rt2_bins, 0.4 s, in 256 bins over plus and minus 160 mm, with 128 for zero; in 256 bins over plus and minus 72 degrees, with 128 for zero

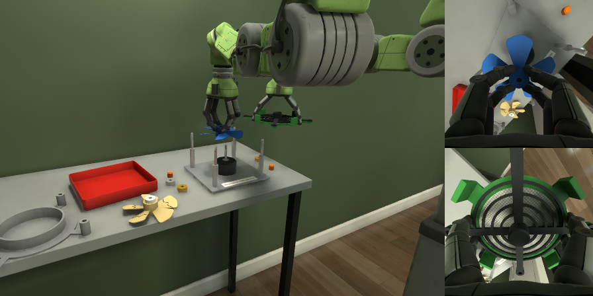R 556 -225 969, 0 0 -100, -76 -65 0, 126, tips 18 -81 142, 18 81 142, -18 82 142, -18 -81 141. L 533 39 984, 0 1 -100, -91 -42 -1, 11, tips 18 14 145, 18 -13 145, -18 -12 145, -18 14 145. Base. Camera -171 519 1205, 78 -54 -32, -56 -83 2

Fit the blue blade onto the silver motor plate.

0 128 128 128 128 128 128 0 128 128 128 128 128 128 128 128 128 128 128 128 125 119 112 128 128 128 255 128 128 128 128 128 128 128 128 128 128 128 128 128 128 128
